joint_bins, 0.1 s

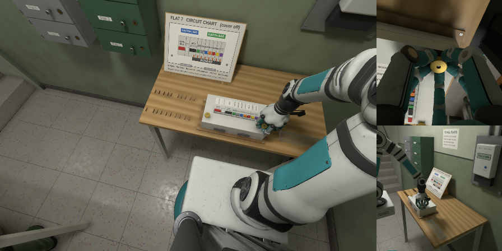R joints 12 7 137 0 36 -151, 402 -73 92, 0 0 -100, -75 67 0, 21, tips 0 -19 147, 17 -6 146, 11 15 147, -11 15 147, -20 -6 147. Torso joints 685. Base. Camera 2 201 760, 43 10 -90, 23 -97 0

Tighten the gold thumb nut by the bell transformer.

128 128 128 128 128 165 6 128 132 126 123 130 125 125 124 125 131 124 124 132 130 125 128 128 128 128
